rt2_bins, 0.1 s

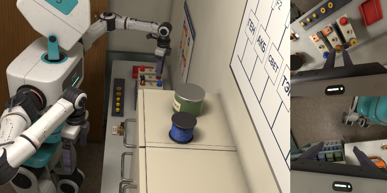R 261 -270 288, 0 0 -100, 0 100 0, 128. L 417 543 188, 0 0 -100, 10 100 0, 26. Base. Camera 626 -1148 1253, -13 80 -59, 97 22 9

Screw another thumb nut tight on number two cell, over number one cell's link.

0 128 128 128 128 128 128 0 128 128 128 128 127 83 216 128 128 128
